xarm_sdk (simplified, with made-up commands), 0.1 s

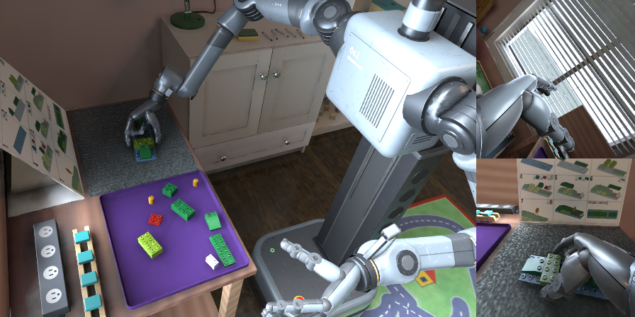R 594 -374 23, 7 55 -83, 97 -21 -6, 50, tips 17 1 123, 28 91 125, 6 44 75, -13 40 66. L 499 320 296, 78 -62 2, -62 -78 8, 96, tips 17 13 122, 29 -106 123, 6 -107 125, -18 -107 121. Base. Camera 732 543 849, -34 -63 -70, -92 38 10
right.set_servo_cartesian([593.7, -373.7, 23.1, -175.8, -33.3, 75.3])
right.set_gripper_position(440)
right.move_thumb(16.6, 1.2, 123.4)
right.move_index(27.6, 91.0, 125.0)
right.move_middle(5.6, 43.7, 74.7)
right.move_ring(-13.1, 39.9, 66.4)
left.set_servo_cartesian([498.6, 319.7, 296.1, 73.0, -85.2, 68.6])
left.set_gripper_position(850)
left.move_thumb(16.8, 12.6, 122.0)
left.move_index(29.1, -106.0, 123.5)
left.move_middle(5.6, -106.9, 124.6)
left.move_ring(-18.0, -107.0, 121.0)
base.move(0.0, 0.0, 0.0)

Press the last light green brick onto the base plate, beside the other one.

right.set_servo_cartesian([598.0, -352.1, 39.0, -175.8, -33.3, 71.3])
right.set_gripper_position(442)
right.move_thumb(16.4, 1.1, 123.4)
right.move_index(27.5, 91.3, 125.0)
right.move_middle(5.6, 44.5, 73.9)
right.move_ring(-13.2, 40.2, 65.9)
left.set_servo_cartesian([498.1, 320.1, 296.0, 72.8, -85.2, 68.7])
